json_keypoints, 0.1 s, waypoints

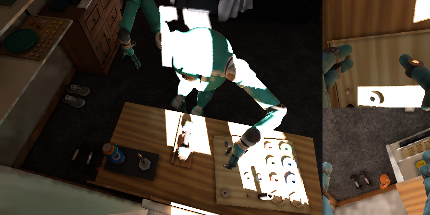R 225 -435 190, 0 -1 -100, 0 100 -1, 126, tips 0 -75 146, 12 74 147, -12 74 147. L 458 437 125, 42 -12 -90, -87 -32 -37, 68, tips 0 43 145, 12 -42 146, -12 -42 146. Base. Camera 833 299 1181, -37 -30 -88, -56 82 -4
{"right": {"points": [225.4, -433.7, 309.8, 224.9, -507.8, 190.5, 224.9, -361.7, 189.1], "thumb": [0.0, -74.9, 145.6], "index": [11.5, 73.7, 146.7], "middle": [-11.5, 73.7, 146.7]}, "left": {"points": [407.4, 451.2, 233.2, 420.1, 423.3, 109.2, 496.4, 451.5, 141.6], "thumb": [0.0, 42.8, 145.3], "index": [11.5, -41.9, 146.4], "middle": [-11.5, -41.8, 146.4]}, "base": [0.0, 0.0, 0.000]}

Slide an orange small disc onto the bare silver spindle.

{"right": {"points": [225.0, -434.9, 309.9, 224.8, -507.9, 189.9, 225.0, -361.8, 189.9], "index": [11.5, 73.6, 146.8], "middle": [-11.5, 73.6, 146.8]}, "left": {"points": [376.0, 473.7, 228.3, 378.5, 463.4, 101.0, 458.0, 485.2, 131.0], "thumb": [0.0, 42.3, 145.3], "index": [11.5, -42.2, 146.4], "middle": [-11.5, -41.8, 146.2]}, "base": [-0.1, 0.3, 0.000]}
